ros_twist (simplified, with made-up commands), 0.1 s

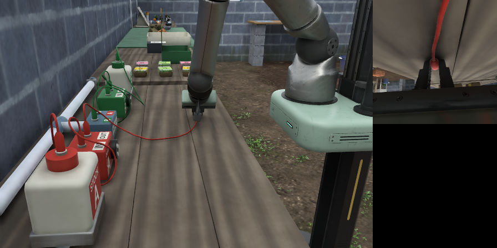R 367 -155 16, -6 -71 -70, 100 -9 0, 13. Base. Camera 507 926 397, -9 -93 -37, -100 9 0

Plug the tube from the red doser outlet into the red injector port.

twist: {linear: {x: 0.031, y: 0.006, z: 0.121}, angular: {x: 0.40, y: -0.20, z: -0.18}}
gripper: {position: 0.000}
cmd_vel: {linear: {x: 0.000, y: 0.000}, angular: {z: 0.00}}
